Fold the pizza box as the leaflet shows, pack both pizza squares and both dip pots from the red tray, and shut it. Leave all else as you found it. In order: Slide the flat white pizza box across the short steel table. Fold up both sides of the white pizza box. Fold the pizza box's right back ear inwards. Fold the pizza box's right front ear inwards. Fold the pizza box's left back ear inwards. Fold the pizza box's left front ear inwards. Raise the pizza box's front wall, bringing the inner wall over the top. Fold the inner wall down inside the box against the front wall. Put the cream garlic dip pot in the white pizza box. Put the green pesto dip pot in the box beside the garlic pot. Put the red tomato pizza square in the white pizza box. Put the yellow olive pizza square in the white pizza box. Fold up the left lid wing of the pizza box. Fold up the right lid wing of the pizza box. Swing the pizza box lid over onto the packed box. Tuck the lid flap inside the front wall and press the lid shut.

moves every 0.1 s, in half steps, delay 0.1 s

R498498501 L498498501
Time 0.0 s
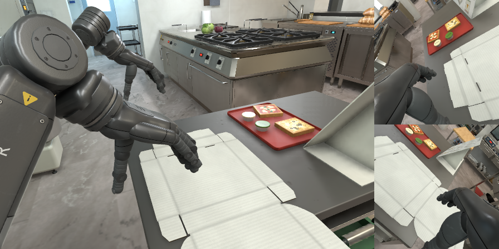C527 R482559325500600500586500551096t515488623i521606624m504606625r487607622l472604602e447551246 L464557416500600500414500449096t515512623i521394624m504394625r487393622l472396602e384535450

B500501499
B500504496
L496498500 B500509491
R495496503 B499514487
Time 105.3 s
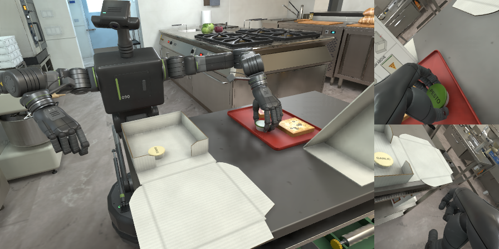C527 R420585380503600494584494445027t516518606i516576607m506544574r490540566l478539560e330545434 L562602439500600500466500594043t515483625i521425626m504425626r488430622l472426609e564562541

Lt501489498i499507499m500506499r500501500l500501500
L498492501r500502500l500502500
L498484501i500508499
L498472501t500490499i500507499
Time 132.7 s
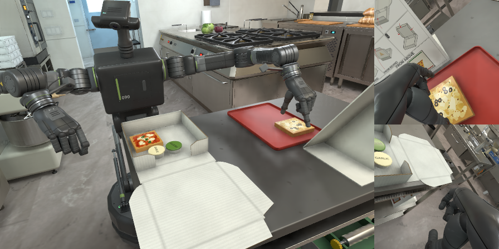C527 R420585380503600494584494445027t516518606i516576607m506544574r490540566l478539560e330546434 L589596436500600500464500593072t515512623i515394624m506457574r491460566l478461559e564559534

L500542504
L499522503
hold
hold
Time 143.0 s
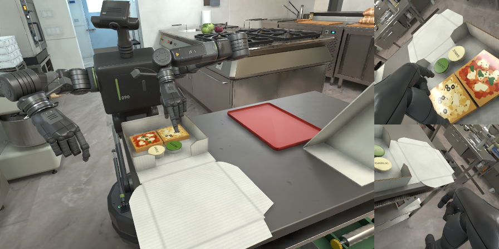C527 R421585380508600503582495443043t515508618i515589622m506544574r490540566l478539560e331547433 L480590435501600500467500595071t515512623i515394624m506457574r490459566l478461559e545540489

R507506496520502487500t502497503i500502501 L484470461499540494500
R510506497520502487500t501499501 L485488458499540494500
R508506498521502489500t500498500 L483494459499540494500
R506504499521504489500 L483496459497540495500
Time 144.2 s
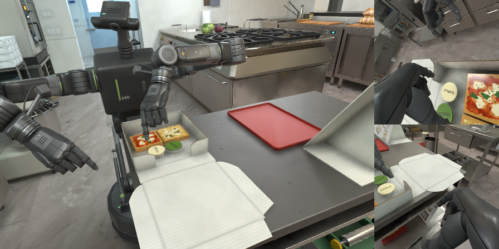C527 R425589379533585540578499437051t515502624i515592625m506544574r490540566l478539560e335556428 L470585411512599493544501590071t515512623i515394624m506457574r490459566l478461559e541543482

R508508498521502489500e515512490 L483576477498520496500
R508510498520502487500 L487584489499510498500
R509512500520502487500 L491570496
R511512499520504487500 L487538498
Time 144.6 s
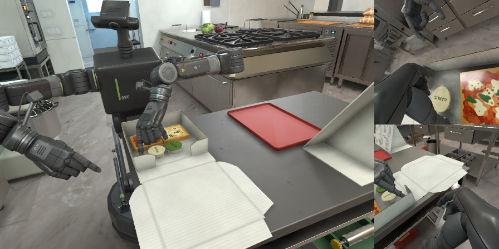C527 R427591378540576551577502436051t515502624i515592625m506544574r490540566l478539560e337558427 L467599407513599492555500583071t515512623i515394624m506457574r490459566l478461559e539550477

R509512500520504487500 L482514496
R509514500520502487500 L471500493
R509518500520502487500e517540489 L465498489
R513524500521502489500e519550490 L460498485
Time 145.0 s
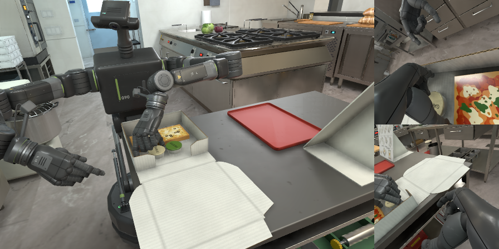C527 R429594378548563561576505435051t515502624i515592625m506544574r490540566l478539560e339565425 L462602405513599492555500583071t515512623i515395624m506457574r490459566l478461559e535553473

R513534500521502489500e519556490 L460496485
R514544501515500490500e520554491 L460498485i501499500
R514550501510498493500e523554492 L465498489500502500500
R513546502504498495500 L491496505498510501500
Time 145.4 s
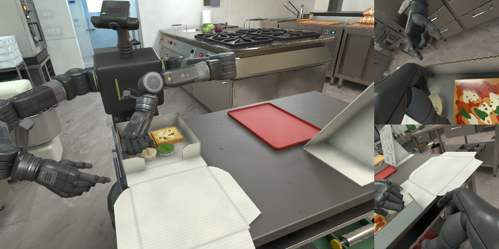C527 R432601378552554567576507436051t515502624i515592625m506544574r490540566l478539560e341572424 L456602402513599492555500583071t515512623i515395624m506457574r490459566l478461559e530553469

R511538503504498498500 L519498519498518501500
R509522504 L527496522498516501500
hold
hold
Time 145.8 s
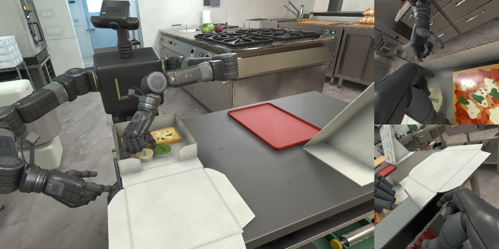C527 R433607378551552568577507437051t515502624i515592625m506544574r490540566l478539560e344578423 L458602404512599490562501578071t515512623i516394624m506457574r490459566l478461559e533554471

hold
hold
hold
hold
R504496503 L504498503
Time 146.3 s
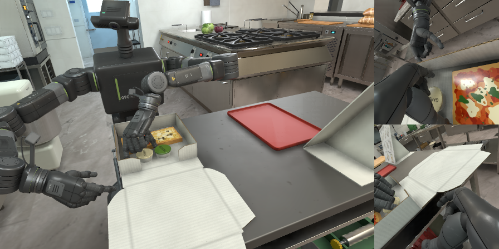C527 R433607378551552568577507437051t515502624i515592625m506544574r490540566l478539560e344579423 L457602404512599490562500578071t515512623i516394624m506457574r490459566l478461559e533554471

R504496503
hold
R502496504
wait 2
R513504500500498500500 L498498496500498500500
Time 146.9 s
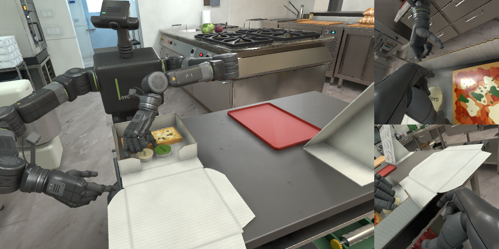C527 R434607378551552568577507437051t515502624i515592625m506544574r490540566l478539560e344578423 L458602404512599490562500578071t515512623i516394624m506457574r490459566l478461559e533554471

R525512496500496500500e533522489 L495500491
R534512500 L493506490500498500500
R532506505 L493514495
R528496510 L495514498
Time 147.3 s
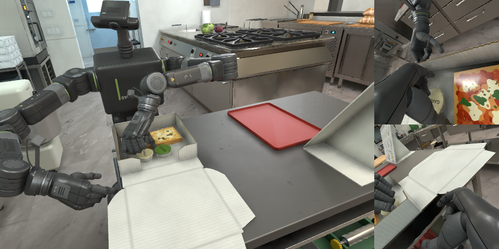C527 R438609378550552569578507438051t515502624i515592625m506544574r490540566l478539560e349581422 L457603402512599490561500579071t515512623i516394624m506457574r490459566l478461559e531555470

R524492512 L496514502e496502497
R516484509498498501500
R513476507496496502500 L499512503
R511466508495494503500 Li501499500
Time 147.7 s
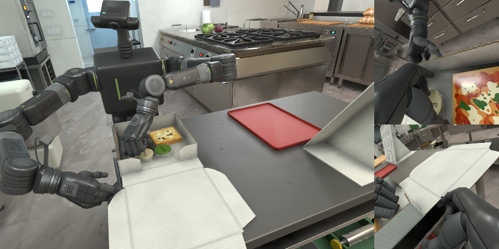C527 R441608379550552569578507438050t515502624i514591625m506544574r490540566l478539560e350581421 L456604402512599490561501579073t514514622i514395624m506457574r490459566l478461559e531554469

R510462510493492504500i503501500 Lt502497501
R507460517493492504500i504502500 Li502498500
R505462522493494504500 Lt503495502i503498500
R505460527489492501500i505501501 Lt503493502
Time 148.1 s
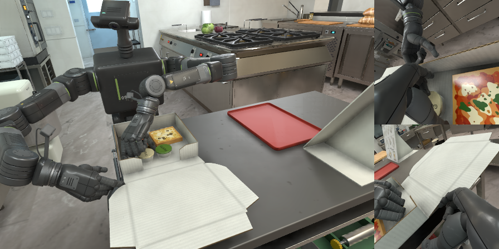C527 R442603380546556569580508440051t515502624i512593625m506544574r490540566l478539560e349577421 L456604402512599489561501579075t514516621i513396624m506457574r490459566l478461559e531554470

R505460527484490500500i506499501 Li504497499
R506462528479486502500 Lt503491503
R504462529476484506500i507495502 Lt503491503i505497500
R506464528477482508500i508493502
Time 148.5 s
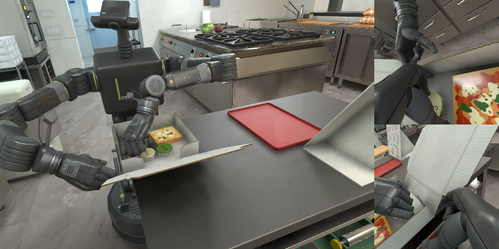C527 R441599383543563565581506442053t515502624i511597624m506544574r490540566l478539560e347575421 L456604402512599489561501579074t515515622i513395623m506457574r490459566l478461559e531554470

R506466528480484506500i509490502 Lt501491502
R507472526488486502500i510487502 Lt500492502i506495499
R506476524492490498500i510485503e498486501 Lt499493501
R508478519i511482503 Lt499494501i507493498
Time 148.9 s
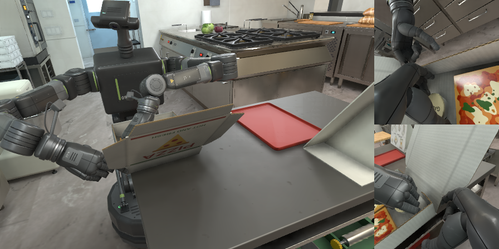C527 R440597386534572560584505446056t515502624i511602623m506544574r490540566l478539560e346571422 L457603402512599489560502580071t517514622i513398625m506457574r490459566l478461559e532554470

R509480513i511479503 Li507492498
R511484503502492492500i512477503 Lt498496501i506491497
R512488493510494488500i512476502 Li507490496
R510494485516498487500i512475502
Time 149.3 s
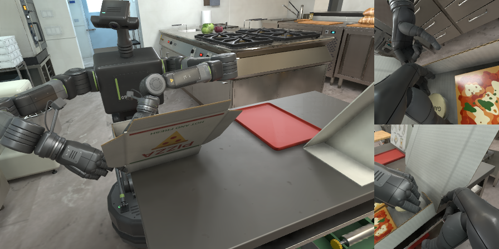C527 R440597385535572560584504445054t515502624i512599624m506544574r490540566l478539560e346571422 L456603402512599489560502580069t517512622i515398625m506457574r490459566l478461559e531554470

R508498482518502486500i510476501 Lt497495501i506489496
R506502481518504488500i509477500 Li506488495
R504506482518506488500 Lt496496500i505488495
R500510484517504489500 Li505488495
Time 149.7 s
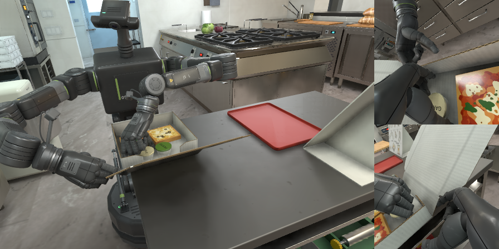C527 R441599382541563565582506443050t515502624i518590626m506544574r490540566l478539560e348574421 L456603402512599490560501580069t517511623i517397625m506457574r490459566l478461559e531554470

R498510488513504491500 Lt495497500i504488495
R497512490510502493500i503487498
R497512495506504494500i502489498 L503514505i503489495
R496514497504504495500i501492499 L505504504i502490495
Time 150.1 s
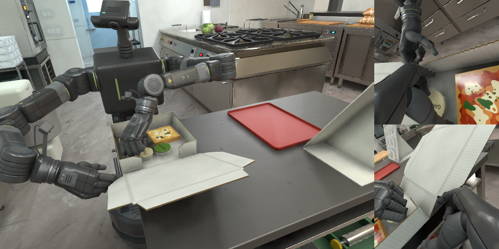C527 R441603380547555569579508440047t515502624i522584626m506544574r490540566l478539560e350578421 L456604402513599491560499580068t516509623i517394624m506457574r490459566l478461559e530553469

R495518503503504496500i499500500 L507490505
R487518505502506499500i498503501 L507468510i501492496
R474510507496508502500t500501499i495505496 L504442516t500501500
R447486508487510509500t500506494i494505491e443476521 L498408526t502504500i498500499
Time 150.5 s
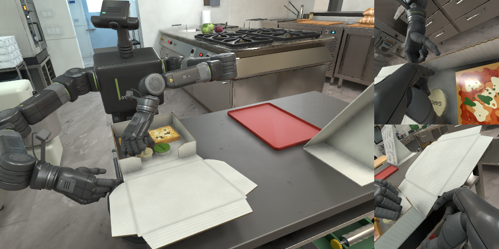C527 R440606379551552569578507437044t515502624i521579625m506544574r490540566l478539560e348580422 L457602402513599491561499579069t513508623i519389622m506457574r490459566l478461559e531553470

R429462511478510514500t500506493e429458529 L499394528t502493502i497506502
R437428509471504518500t500505493i497503495e442442524 L522416516496502505500t502487501i497512503
R461408507467498520500t500503500i499499499l501500500 L554454499490506507500t501484496i498513502
R494398501464490522500t498501499i500501500 L583482485486508512500t500489492i499512500
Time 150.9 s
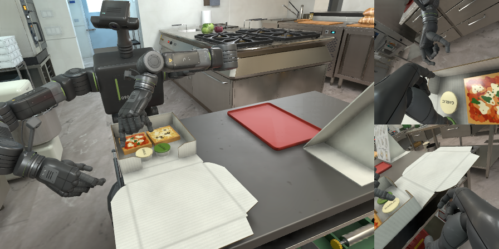C527 R429601380550563559573505432040t515509617i515583617m506544574r490540566l478539560e336574427 L457585406512599489562501579060t514503625i516398625m506457574r490459566l478461559e533545473

R513406495463488520500t498500499i500501500 L594488481484510513500t500496494i500507499
R524422490462484514500t500500497 L594486481483510516500t500498496i500508491e560538554
R523440483460484506500 L591484483482510514500t500496497i500503499e553536553
R524460478458484502500 L590484482482508514500t500492497i500505502m500500498r500500498l501499498e543534547
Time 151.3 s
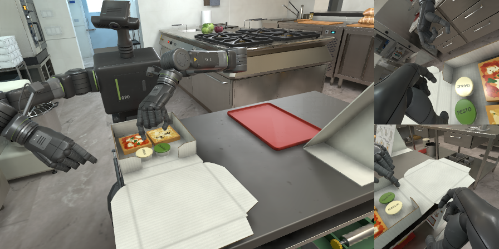C527 R429584378538581545578498437039t514510616i515584617m506544574r490540566l479539560e338564426 L473583402503598479566514574042t515492618i515412624m506457574r490459566l478461559e544552483

R526472472459484499500 L590484482484508513500t500500499i500501496m500499500r500501500l501500500
R530480471460484497500 L594486481484510513500t500499500i500503498
R530488468459484495500 L594486481482510514500t501497500i501506498m500500498r500500499l500500499
R530492468459484495500 L593486480482510514500t500503500i500499497m500500501r500500501l500500501
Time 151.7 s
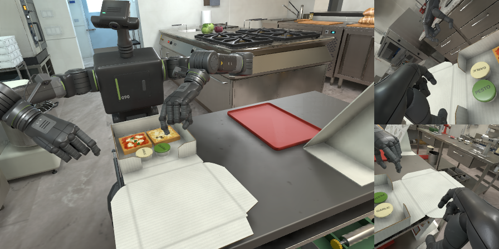C527 R433578372534590526584483448039t515510615i515584616m506544574r490540566l479539560e343561423 L489580398493595469568527568037t515488616i515417620m506456574r490460566l479461559e552559492

R529492469459484495500e522502490 L590486477484508513500t500501500i500500499m500500501r500499500l500500501
R529492469460484494500 L582488467486508512500t500498500i500502499m500500499r500500499l500500499
R527492470459484495500 L573490454487506509500t500502500i500498497m500500501r500500501l500500501
R528494467459484495500 L557492438491506505500m500500501r500500501l500500501
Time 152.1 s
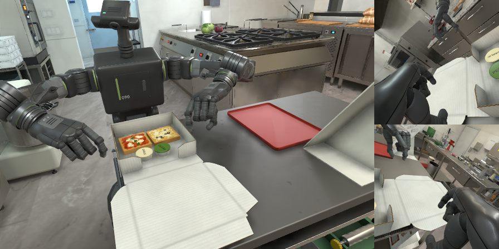C527 R439577365536593505588468464039t515510615i515584616m506544574r490540566l479539560e347562421 L506577393483590460569540561035t515487616i515418620m506456574r490460565l479461559e555566496

R528494467459484495500 L543494427495502503500l500500501e462502441
R526494468460484494500 L527496431e457492437
R525494471461486496500 L518498445e462490446
R516494483474492498500 L508496468
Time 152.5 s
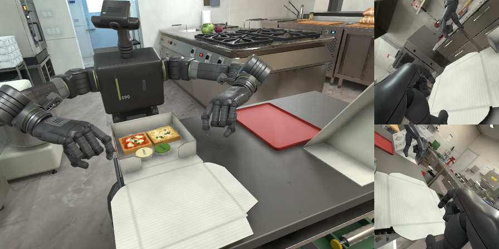C527 R445576357540590482589457486039t515510615i515584616m506544574r490540566l479539560e353566419 L516577379479588457569545557039t515490616i515416616m506456575r490460566l479461560e548567484

R508496494
R501498502497500499500
hold
R499498503
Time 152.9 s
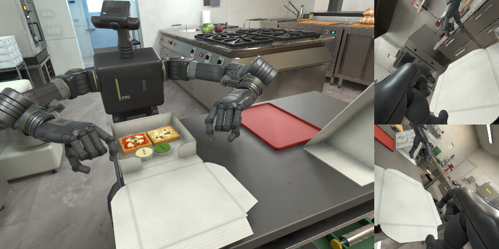C527 R447576355541588476589456492039t515510615i515584616m506544574r490540566l479539560e353566419 L517576376479588457569545557039t515490616i515416616m506456575r490460566l479461560e546567483

hold
R498498501
R496498502 L496498502
R496498502
hold
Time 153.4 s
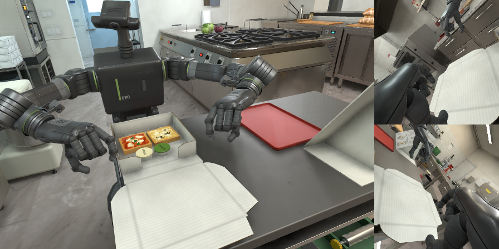C527 R447576354542588476589456492039t515510615i515584616m506544574r490540566l479539560e353566419 L516576376479588457569545557039t515490616i515416616m506456575r490460566l479461560e546567483

hold
R511524492500494500500 L503510505500498500500
R523550483502490499500 L506524508500496500500
R529578478501490497500 L513538507500494500500
R524584476500492496500e542544494 L513544502500492500500
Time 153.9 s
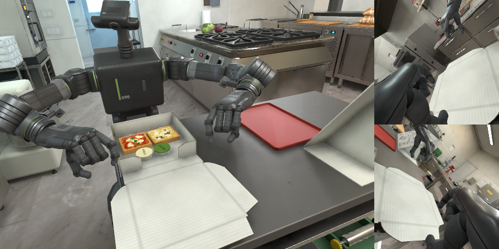C527 R448580353542588477589455495039t515510615i515584616m506544574r490540566l479539560e356569418 L517578376480588456568544558039t515490616i515416616m506456575r490460566l479461560e547568483

R516586478502496495500 L509544500
R510580481502498495500 L505546497500496500500
R509568486 L505546493
R509552491501500497500 L504546491500498500500
